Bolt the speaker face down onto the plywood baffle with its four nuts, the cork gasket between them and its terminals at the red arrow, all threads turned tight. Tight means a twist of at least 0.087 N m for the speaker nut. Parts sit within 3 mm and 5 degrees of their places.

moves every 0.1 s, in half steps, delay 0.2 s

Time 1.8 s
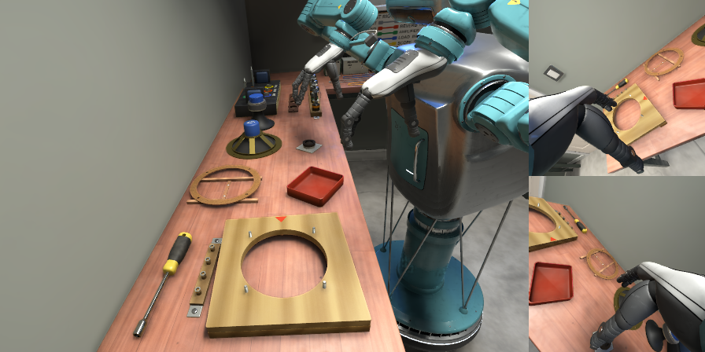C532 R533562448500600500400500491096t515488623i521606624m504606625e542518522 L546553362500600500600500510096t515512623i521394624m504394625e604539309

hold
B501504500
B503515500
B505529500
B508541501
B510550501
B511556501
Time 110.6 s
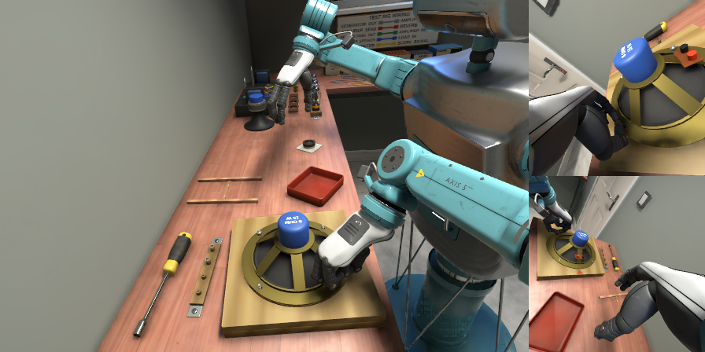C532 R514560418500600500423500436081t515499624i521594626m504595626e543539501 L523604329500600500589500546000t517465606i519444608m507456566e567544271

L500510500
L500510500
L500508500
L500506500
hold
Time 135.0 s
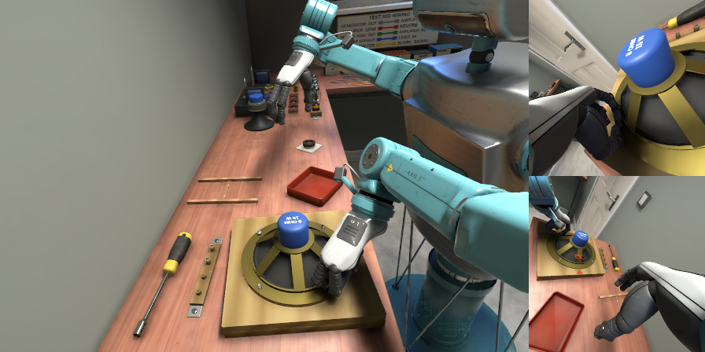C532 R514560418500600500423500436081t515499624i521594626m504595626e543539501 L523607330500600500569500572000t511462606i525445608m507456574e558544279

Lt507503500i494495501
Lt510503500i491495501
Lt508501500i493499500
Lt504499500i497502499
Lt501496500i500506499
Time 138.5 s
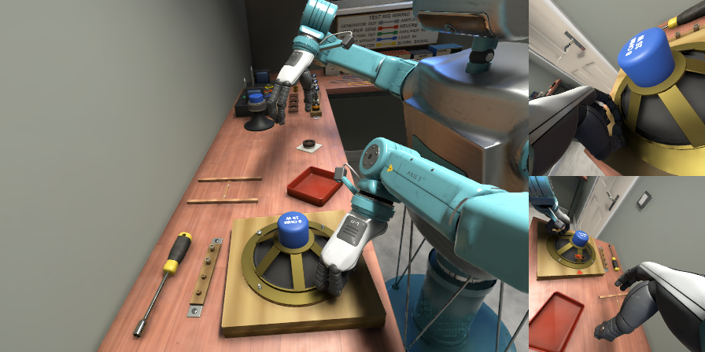C532 R514560418500600500423500436081t515499624i521594626m504595626e543539501 L523607330500600500569500572000t513463606i523444608m507456574e558544279

Lt496501500i503499500
Lt496503500i504497500
Lt499503500i502496500
Lt503503500i497495501
L498502502t508503500i493494501
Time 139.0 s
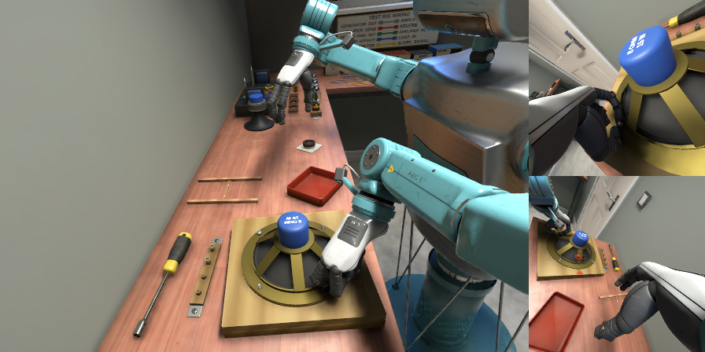C532 R514560417500600500423500436081t515499624i521594626m504595626e543539501 L523607329500600500569500572000t508464606i527444607m507456574e558544278

Lt509503500i491496500
Lt507501500i494499500
Lt504498499i498503499
Lt501496499i500506499
Lt500494499i501507499
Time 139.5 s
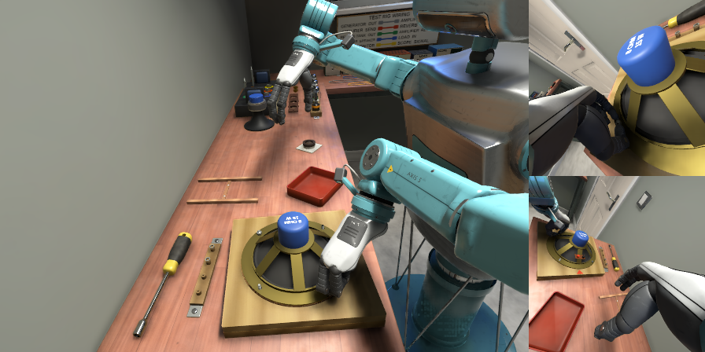C532 R514560418500600500423500436081t515499624i521594626m504595626e543539501 L523607330500600500569500572005t518467606i518439608m507456574e558544279

Lt499496500
Li501504499
Lt498496499
Lt497496499i502505498
Lt496496499i503505498
hold
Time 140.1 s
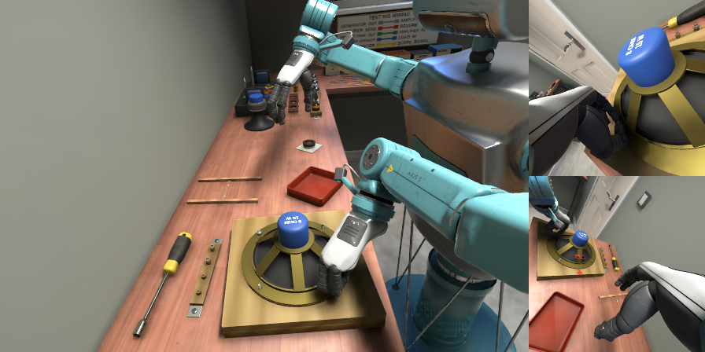C532 R514560418500600500423500436081t515499624i521594626m504595626e543539501 L523607330500600500569500572000t518464606i519443609m507456574e558544279

Lt497495498i502506497
hold
Lt499495499i501505498
Lt497500500i503500500
Lt495502500i504498500
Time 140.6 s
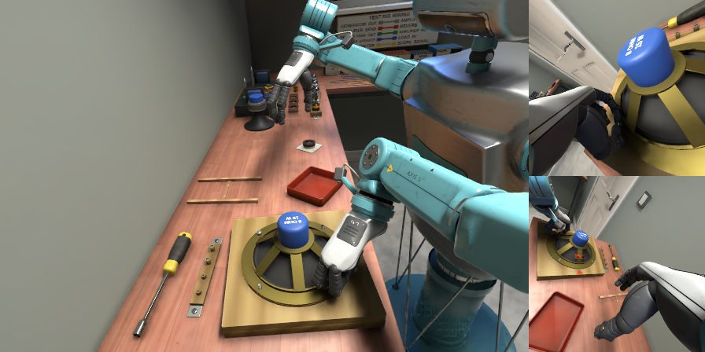C532 R514560418500600500423500436081t515499624i521594626m504595626e543539501 L523607330500600500569500572000t513463606i524445608m507456574e558544279

Lt496503500i503497500
Lt501503500i500495500
Lt506503500i495494501
Lt510503500i492495501
Lt508502500i492498500
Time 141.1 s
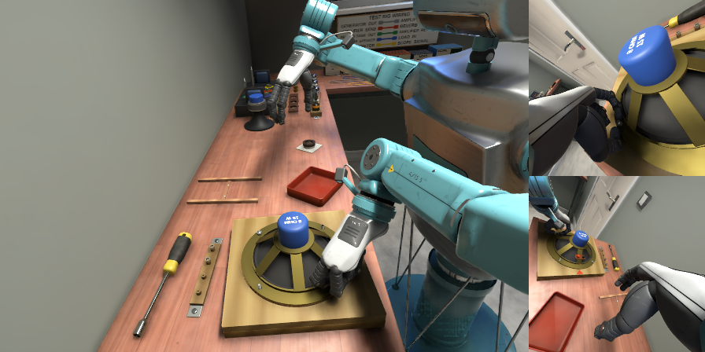C532 R514560418500600500423500436081t515499624i521594626m504595626e543539501 L523607329500600500569500572001t510465606i526442607m507456574e558544278

Lt505500499i496502499
Lt501497499i499505499
Lt500494499i501507499
Lt499495499i501506499
hold
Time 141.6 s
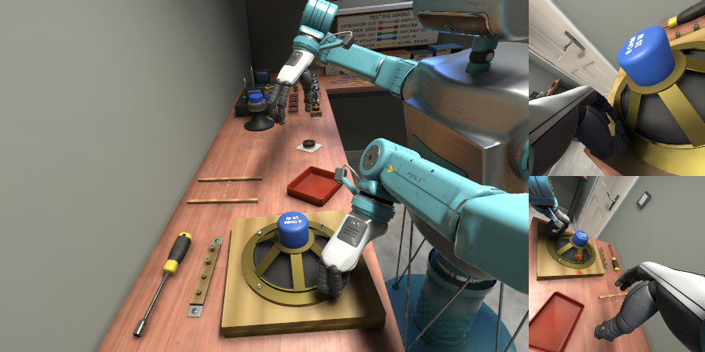C532 R514560418500600500423500436081t515499624i521594626m504595626e543539501 L523607330500600500569500572002t519466605i518442607m507456574e558544279

Lt498497499
Lt498496499i502505498
Lt497496499i503505498
Lt497495499
Lt497495499i503506498
Lt498495499
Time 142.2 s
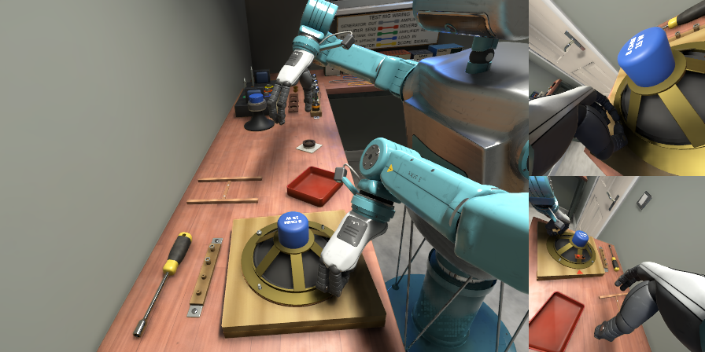C532 R514560418500600500423500436081t515499624i521594626m504595626e543539501 L523607330500600500569500572000t516464606i520443609m507456574e558544279

Lt498495499i501506498
Lt497500500i501501499
Lt496502500i503498500
Lt496503500i503497500
Lt499503500i501496500
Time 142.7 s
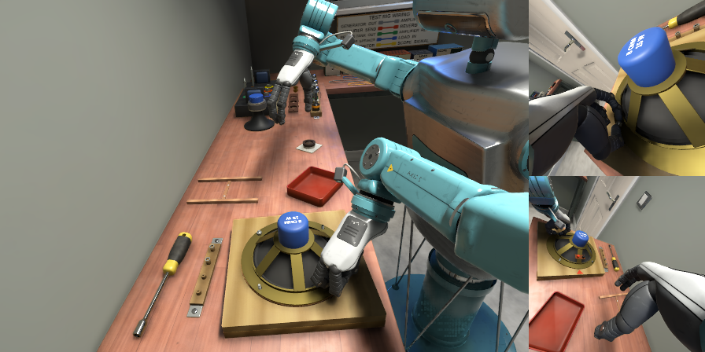C532 R514560418500600500423500436081t515499624i521594626m504595626e543539501 L523607329500600500569500572000t511462606i525445608m507456574e558544279

Lt504503500i497495501
Lt509503500i493495501
Lt510502500i492496501
Li495500500
Lt503498499i498504499
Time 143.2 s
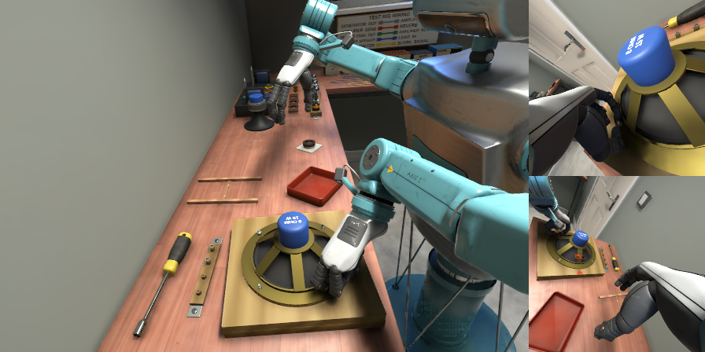C532 R514560418500600500423500436081t515499624i521594626m504595626e543539501 L523607330500600500569500572003t513466606i523440608m507456574e558544278

Lt500495499i500507499
Lt500494499i501507499
Lt499496499
Lt498496499i501504498
Lt497496499
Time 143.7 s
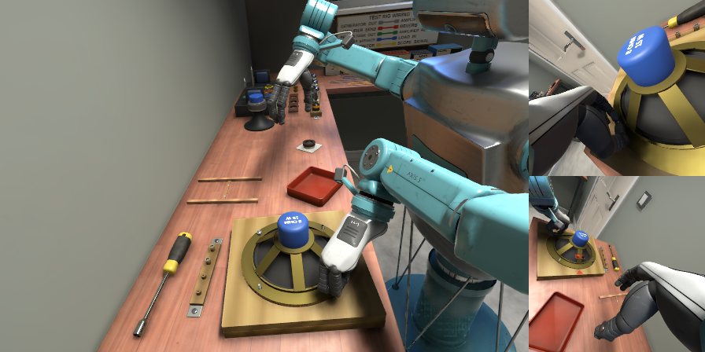C532 R514560418500600500423500436081t515499624i521594626m504595626e543539501 L523607330500600500569500572000t519465606i519443609m507456574e558544279

Li502505497
Lt497496498i503505497
Lt496495498i503506497
Li502506498
Lt497495499i501506498
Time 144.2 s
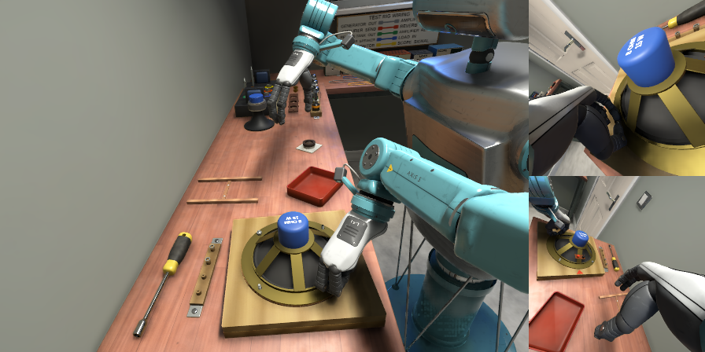C532 R514560418500600500423500436081t515499624i521594626m504595626e543539501 L523607330500600500569500572000t516464606i522443609m507456574e558544279

Lt499495499
Lt497501500i503500499
Lt496503500i504497499
Lt497503500i503496500
Lt502503500i499495501
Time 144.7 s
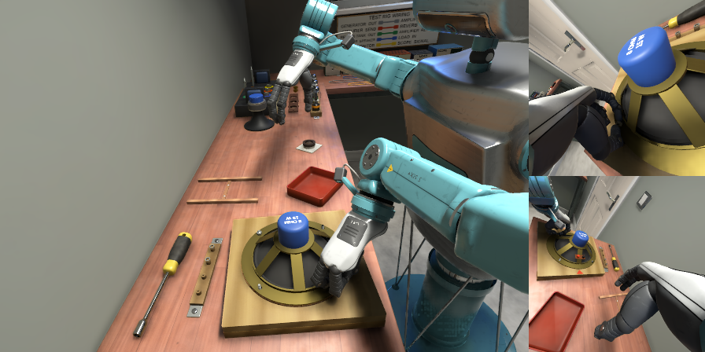C532 R514560418500600500423500436081t515499624i521594626m504595626e543539501 L523607329500600500569500572000t510462606i526445608m507456574e558544279

Lt507503500i494495501
Lt509503500i491496501
Lt508501500i493499500
Lt504499499i497502499
Lt502496499i500505499
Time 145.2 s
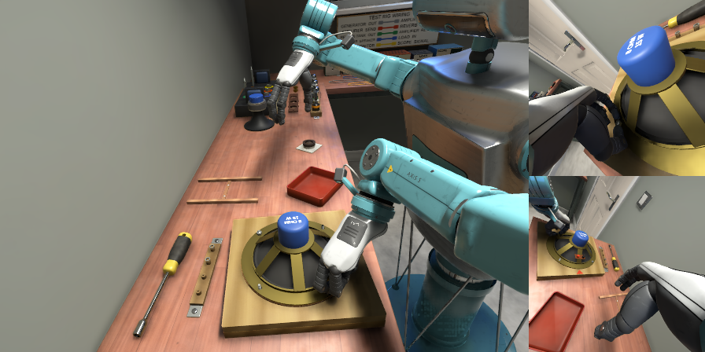C532 R514560418500600500423500436081t515499624i521594626m504595626e543539501 L523607330500600500569500572005t516467606i520439608m507456574e558544279

Lt500495499i501507499
Lt499495500i501506499
hold
Lt498496499
Lt497496499i502505498
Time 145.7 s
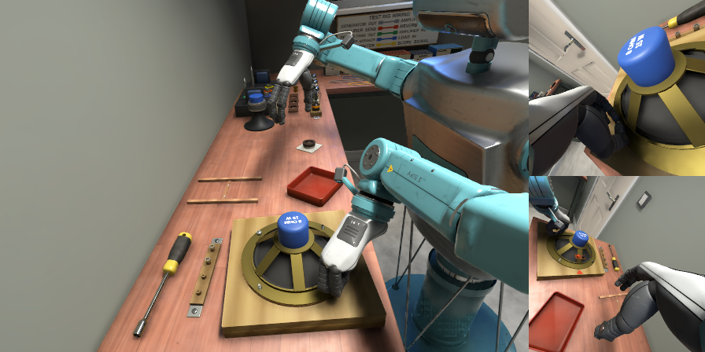C532 R514560418500600500423500436081t515499624i521594626m504595626e543539501 L523607330500600500569500572000t519464606i519443609m507456574e558544279

Lt497496498i503505497
Lt496496498
Lt497495498i502506497
Lt497495499
Li501506498
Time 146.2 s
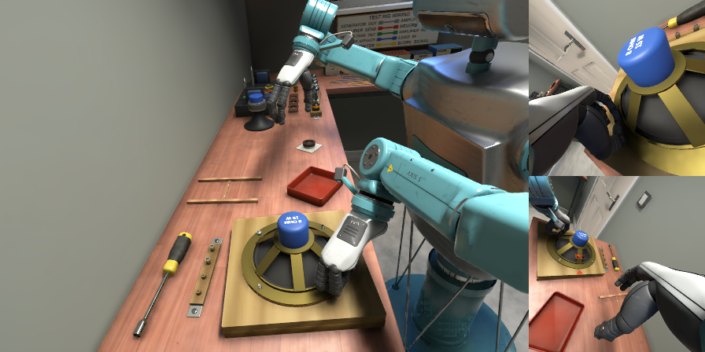C532 R514560418500600500423500436081t515499624i521594626m504595626e543539501 L523607330500600500569500572000t514463606i522443609m507456574e558544279

Lt497500501i502501500
Lt496503500i504498499
Lt496503500i503497500
Lt500503500i501496500
Lt505503500i496495501
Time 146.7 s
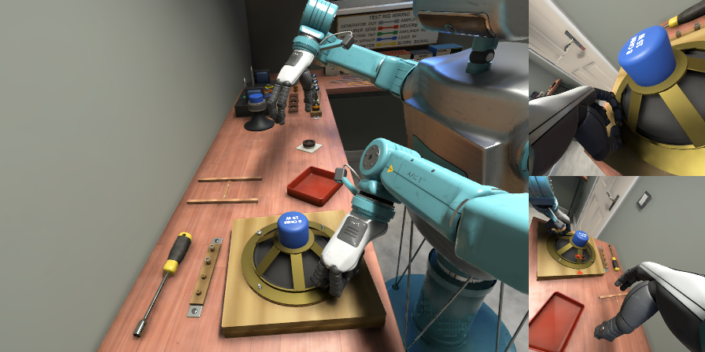C532 R514560417500600500423500436081t515499624i521594626m504595626e543539501 L523607329500600500569500572000t509464606i526445607m507456574e558544278

Lt509503500i492495501
Lt509502500i492497501
Lt506500500i495501500
Lt503497499i499504499
Lt501495499i501507498
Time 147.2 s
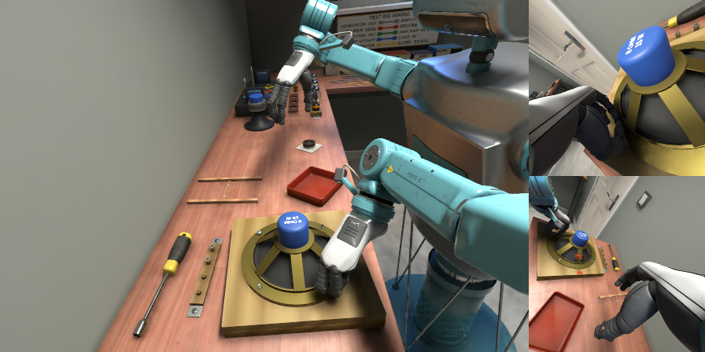C532 R514560418500600500423500436081t515499624i521594626m504595626e543539501 L523607330500600500569500572005t518467606i519439608m507456574e558544279

Lt499495499i501507498
hold
Lt498496499
Lt498496498i502504498
Lt497496498i503505498
Lt496495499i503505498
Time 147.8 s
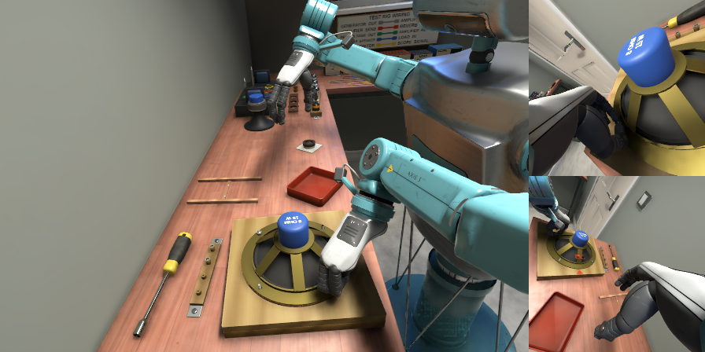C532 R514560418500600500423500436081t515499624i521594626m504595626e543539501 L523607330500600500569500572000t518464606i518443608m507456574e558544279

Lt496495499i502506498
Lt497495499i502506498
Lt498495499
Lt498499500i502502499
Lt496502500i502499500
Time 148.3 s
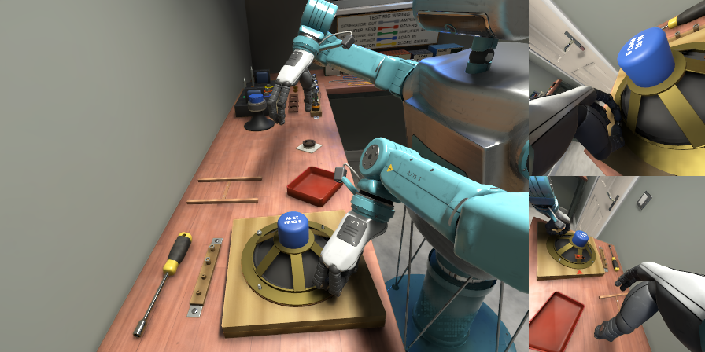C532 R514560418500600500423500436081t515499624i521594626m504595626e543539501 L523607330500600500569500572000t512463606i524445609m507456574e558544279

Lt496503500i504497500
Lt498503500i502496500
Lt503503499i498495500
Lt508503500i493494501
Lt510503500i491496501
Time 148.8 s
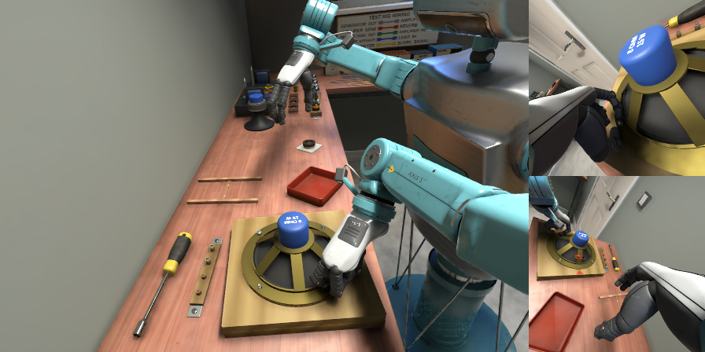C532 R514560417500600500423500436081t515499624i521594626m504595626e543539501 L523607329500600500569500572000t508465606i527443607m507456574e558544278

Lt507501500i494499500
Lt504498499i498503499
Lt501495499i500506499
Lt500494499i501508499
Lt499496500
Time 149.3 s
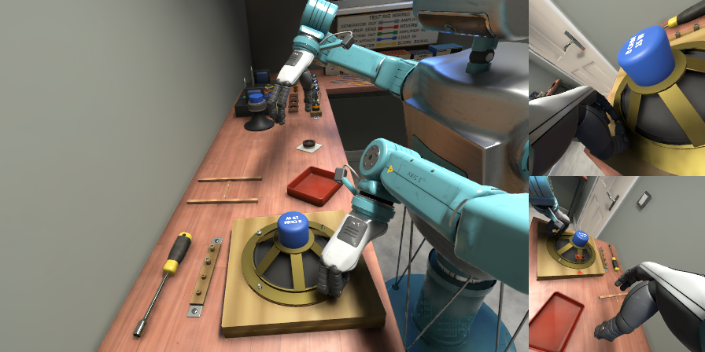C532 R514560418500600500423500436081t515499624i521594626m504595626e543539501 L523607330500600500569500572003t519466605i518440608m507456574e558544279

hold
Lt498496499
Lt497496498i502505497
Lt496496498i503505497
Lt496495498i503505497
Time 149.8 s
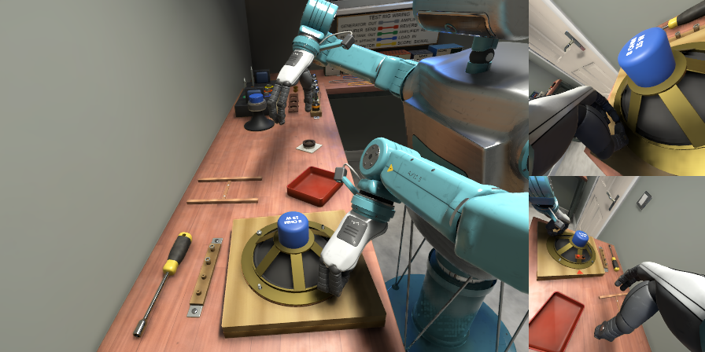C532 R514560418500600500423500436081t515499624i521594626m504595626e543539501 L523607330500600500569500572000t518464606i519443609m507456574e558544278

Lt497495499i503506498
Lt498495499
Lt499495499
Lt497500500i502500499
Lt495503500i503498499
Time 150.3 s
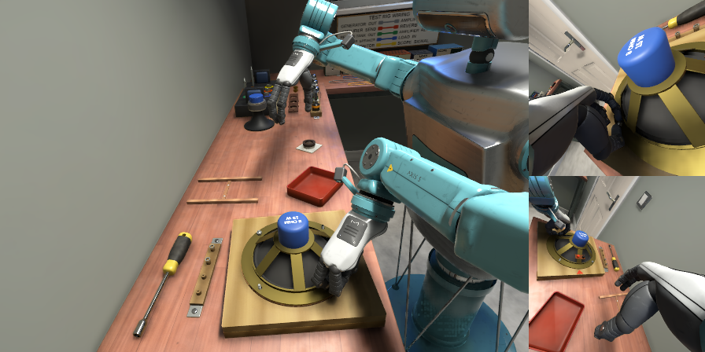C532 R514560418500600500423500436081t515499624i521594626m504595626e543539501 L523607330500600500569500572000t512462606i525445609m507456574e558544279

Lt496503500i503497500
Lt501503500i500495501
Lt506503500i495494501
Lt510503500i492495501
Lt509502500i493498500
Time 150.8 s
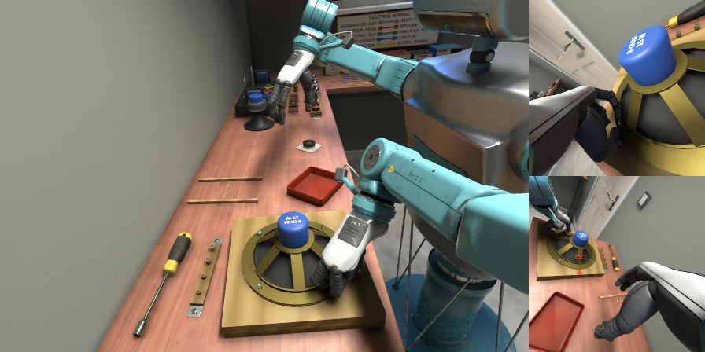C532 R514560418500600500423500436081t515499624i521594626m504595626e543539501 L523607329500600500569500572001t509465606i526442608m507456574e558544278

Lt505500499i496502499
Lt502497499i499505499
Lt500494499i500507499
Lt499495499i501506499
hold
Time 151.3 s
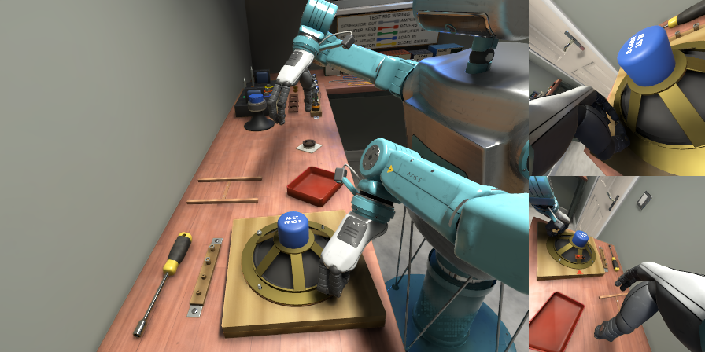C532 R514560418500600500423500436081t515499624i521594626m504595626e543539501 L523607330500600500569500572002t519466605i518442608m507456574e558544279

Lt498496499
Lt497496499i502505498
Lt497496499i503505498
Lt496496499
Lt497495499i503506498
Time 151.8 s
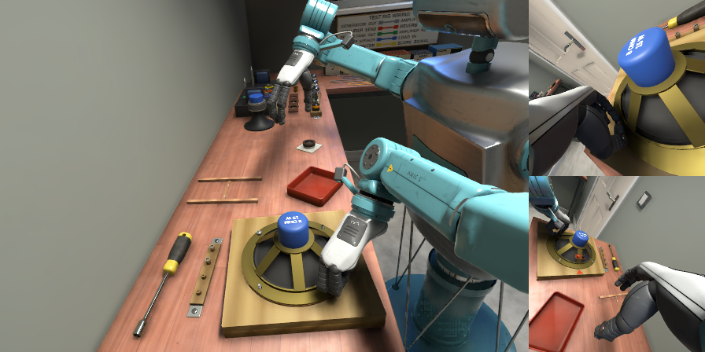C532 R514560418500600500423500436081t515499624i521594626m504595626e543539501 L523607330500600500569500572000t517464606i520443609m507456574e558544279

Lt497495499
hold
Lt497500500i501501499
Lt496502500i503498500
Lt496503500i504497500
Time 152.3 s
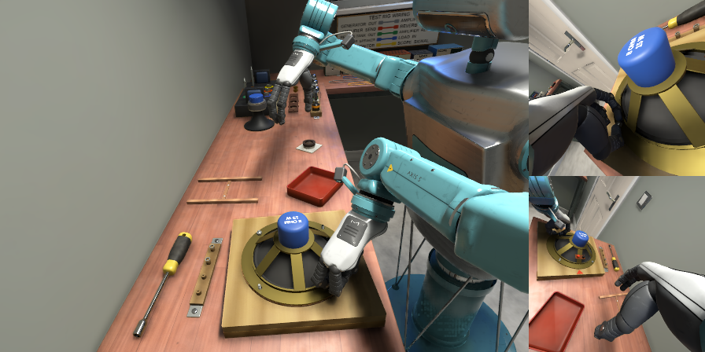C532 R514560418500600500423500436081t515499624i521594626m504595626e543539501 L523607330500600500569500572000t512462606i525445608m507456574e558544279

Lt499503500i501496500
Lt504503499i497495500
Lt509503500i493495501
Lt510502500i492497501
Li495500500
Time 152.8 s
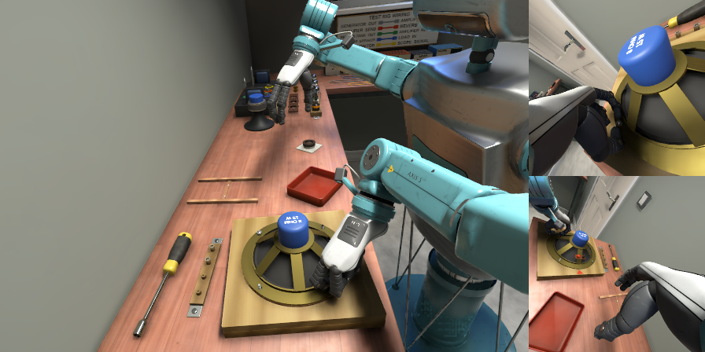C532 R514560418500600500423500436081t515499624i521594626m504595626e543539501 L523607330500600500569500572002t511466606i525441608m507456574e558544278

Lt503498499i498504499
Lt500495499i500507499
Lt500494499i501507499
Lt499496500
Lt498496499i501504498
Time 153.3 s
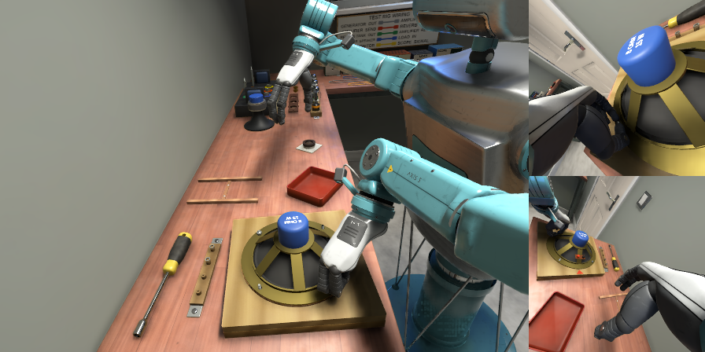C532 R514560418500600500423500436081t515499624i521594626m504595626e543539501 L523607329500600500569500572001t519465605i519443608m507456574e558544279

hold
Lt497496498i502505497
Lt496496498i503505497
Lt496495499i503506498
Lt497495499i502506498
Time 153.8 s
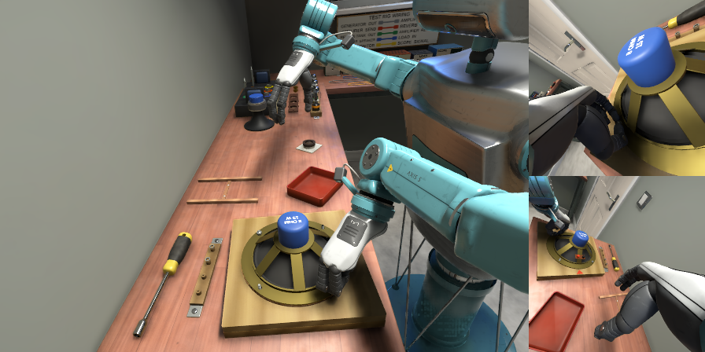C532 R514560418500600500423500436081t515499624i521594626m504595626e543539501 L523607330500600500569500572000t517464606i520443609m507456574e558544279

Lt498495499i501506498
hold
Lt496501500i502500499
Lt496503500i504497500
Li503496500
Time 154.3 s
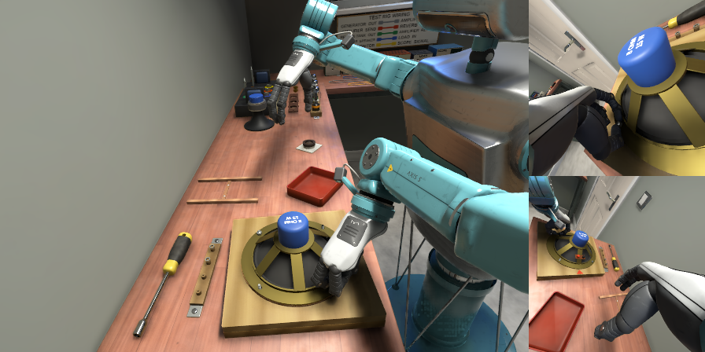C532 R514560418500600500423500436081t515499624i521594626m504595626e543539501 L523607330500600500569500572000t512462606i525445608m507456574e558544279

Lt502503500i499495501
Lt507503500i494494501
Lt510503500i491496500
Lt508501500
Lt504499499i497502499
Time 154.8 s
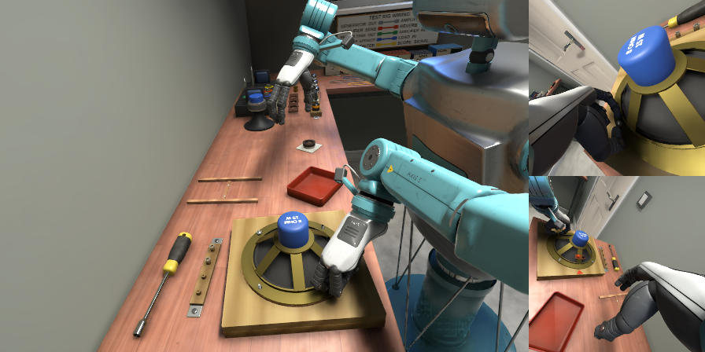C532 R514560418500600500423500436081t515499624i521594626m504595626e543539501 L523607330500600500569500572004t513466606i523439609m507456574e558544278

Lt501496499i500506499
Lt500494499i501508499
Lt499495499
hold
Lt498496499i501504498
